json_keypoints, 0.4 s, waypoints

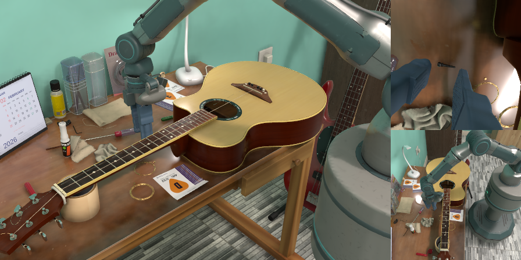R 595 256 49, -15 3 -99, -96 23 15, 33. Camera -293 861 786, 62 -55 -56, -66 -76 1
{"arm": {"points": [613.2, 252.3, 167.8, 620.9, 250.3, 45.2, 569.9, 262.4, 53.3]}}

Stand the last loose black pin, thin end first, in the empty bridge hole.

{"arm": {"points": [607.6, 249.4, 128.6, 615.5, 247.4, 6.0, 564.5, 259.4, 14.0]}}
